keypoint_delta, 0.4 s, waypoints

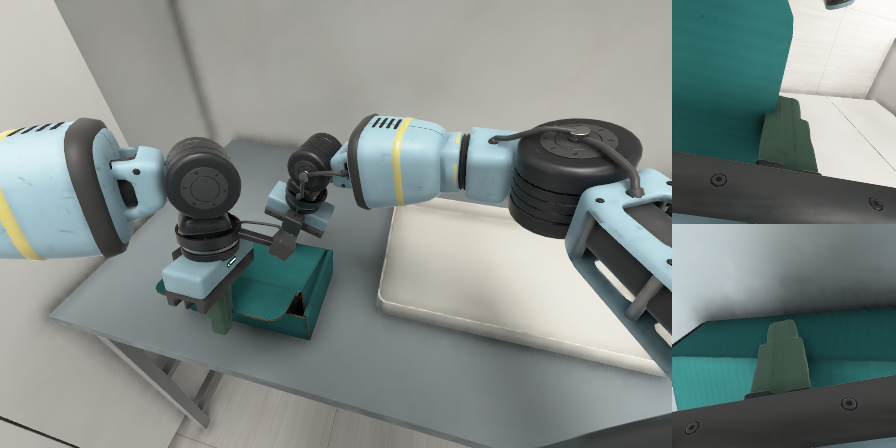R -95 449 426, -32 94 11, 91 33 -25, 0. L -155 384 210, -8 96 -27, -25 -28 -93, 0. Base. Head -11 44. Camera 1365, 0 69 73, 100 0 0

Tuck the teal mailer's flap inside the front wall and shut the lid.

R498500497499501497499501497 L500521506507507521507504522 B500500500 E499500
